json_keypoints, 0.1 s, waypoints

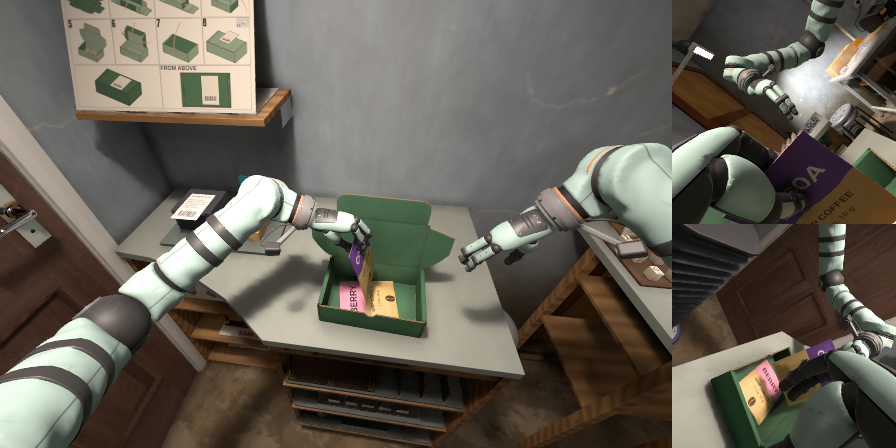R 493 -198 1001, 20 5 -98, -26 97 0, 60, tips 13 3 104, 17 76 105, 4 75 105. L 523 24 973, 6 -50 -86, 2 87 -50, 1, tips 13 -31 105, 18 -44 106, 3 -45 105. Base. Head 8 34. Camera 153 12 1367, 74 11 -66, 14 -99 -2
{"right": {"points": [468.6, -204.6, 1118.8, 502.8, -236.8, 1001.4, 482.2, -159.8, 1001.3], "thumb": [12.9, 3.2, 104.4], "index": [17.3, 75.6, 105.4], "middle": [3.6, 75.5, 105.1]}, "left": {"points": [515.7, 83.7, 1077.2, 523.4, 32.9, 968.3, 523.0, 15.1, 978.5], "thumb": [12.7, -31.3, 104.6], "index": [17.9, -44.1, 105.5], "middle": [3.3, -44.8, 104.9]}, "base": [0.0, 0.0, 0.000], "head": [0.138, 0.590]}

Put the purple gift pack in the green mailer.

{"right": {"points": [469.0, -204.5, 1119.1, 502.9, -236.6, 1001.6, 482.6, -159.6, 1001.6], "thumb": [12.9, 3.1, 104.4], "index": [17.3, 74.8, 105.1], "middle": [3.6, 75.7, 105.1]}, "left": {"points": [514.1, 54.4, 1064.3, 521.8, 3.6, 955.3, 521.4, -14.4, 965.6], "thumb": [12.8, -34.1, 103.8], "index": [17.5, -43.6, 104.9], "middle": [3.2, -45.4, 104.5]}, "base": [-0.2, -0.6, 0.000], "head": [0.127, 0.598]}
